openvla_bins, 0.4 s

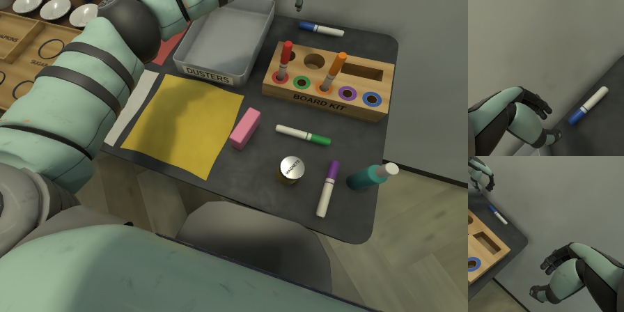R 421 -146 239, 2 31 95, 35 -89 28, 30, tips 12 18 105, 17 61 105, 3 61 105. L 169 -389 469, 20 17 97, -37 92 -9, 28, tips 13 -19 104, 18 -60 106, 4 -59 105. Base. Head 17 57. Camera 438, -7 -33 -94

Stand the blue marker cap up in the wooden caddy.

128 127 129 128 128 128 96 128 128 128 128 128 128 128 128 128 132 127 134 128 128 128 88 128 128 128 128 128 128 128 128 128 128 128 128 128 128
